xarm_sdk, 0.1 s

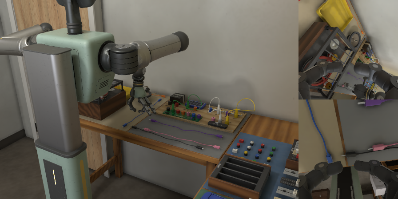R 393 -59 73, -21 -5 -98, -4 -100 6, 16, tips 0 -18 129, 23 103 129, 0 16 131, -23 102 129. L 481 345 289, 57 -44 -69, 46 -53 71, 15, tips 0 18 129, 23 -102 129, 0 -15 130, -23 -103 129. Base. Camera -916 -975 849, 77 49 -40, 53 -85 -3
right.set_servo_cartesian([393.4, -59.2, 72.9, 176.4, 12.0, -2.9])
right.set_gripper_position(110)
right.move_thumb(0.0, -17.7, 129.3)
right.move_index(23.0, 102.6, 129.1)
right.move_middle(0.0, 16.4, 130.8)
right.move_ring(-23.0, 102.4, 129.4)
left.set_servo_cartesian([481.2, 345.0, 288.8, 134.2, -5.4, 46.9])
left.set_gripper_position(103)
left.move_thumb(0.0, 17.7, 128.9)
left.move_index(23.0, -102.4, 129.2)
left.move_middle(0.0, -15.3, 130.0)
left.move_ring(-23.0, -102.7, 128.7)
base.move(0.0, 0.0, 0.0)

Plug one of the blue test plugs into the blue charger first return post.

right.set_servo_cartesian([361.9, -24.5, 56.9, 174.5, 24.9, -4.4])
right.set_gripper_position(107)
right.move_thumb(0.0, -17.9, 129.3)
right.move_index(23.0, 103.0, 128.6)
right.move_middle(0.0, 16.5, 130.9)
right.move_ring(-23.0, 102.0, 130.2)
left.set_servo_cartesian([481.1, 344.9, 287.6, 134.2, -5.3, 46.9])
left.set_gripper_position(101)
left.move_index(23.0, -102.4, 129.1)
left.move_middle(0.0, -15.0, 129.7)
left.move_ring(-23.0, -103.6, 128.0)
base.move(-0.1, 0.1, 0.0)
